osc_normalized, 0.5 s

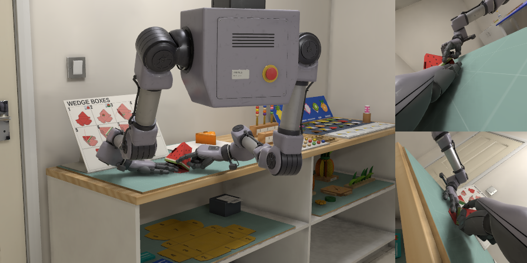R 504 -63 813, 52 38 -76, 29 76 58, 0, tips 32 78 95, 27 116 119, 5 41 64, -11 37 59, -27 36 54. L 519 85 758, 0 -39 -92, 0 92 -39, 31, tips 56 -104 74, 30 -144 96, 5 -155 98, -20 -145 97, -44 -122 86. Base. Camera -1326 659 1297, 91 -37 -17, -37 -93 0

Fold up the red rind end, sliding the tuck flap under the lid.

[-0.002, 0.014, -0.032, 0.016, -0.056, -0.031, 1.00, 0.000, 0.000, 0.000, -0.004, -0.017, 0.005, 0.000, 0.000, 0.000, 0.000, 0.000, 0.000, 0.000, 0.000, 0.000, 0.000, 0.000, 0.000, 0.000, 0.000, 0.000, 0.40, 0.000, 0.000, 0.000, 0.000, -0.008, -0.011, 0.000, 0.021, 0.043, 0.000, -0.017, -0.030, 0.000, -0.002, -0.009, 0.000, 0.000, 0.000]
